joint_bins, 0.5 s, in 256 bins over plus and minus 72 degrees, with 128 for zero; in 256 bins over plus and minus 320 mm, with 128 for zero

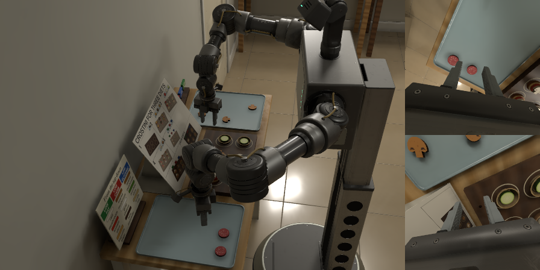R joints 95 23 -115 104 -67 -1 97, 494 -173 88, 0 0 -100, -96 29 0, 46. L joints 107 56 -122 114 -70 1 -19, 451 396 135, 0 0 -100, 25 -97 0, 42. Torso joints 859. Base. Camera 275 1379 1346, 12 -75 -65, -99 -12 -5

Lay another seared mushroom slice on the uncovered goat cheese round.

127 147 122 109 132 133 107 106 127 128 128 127 129 127 127 98 130 128 128 128
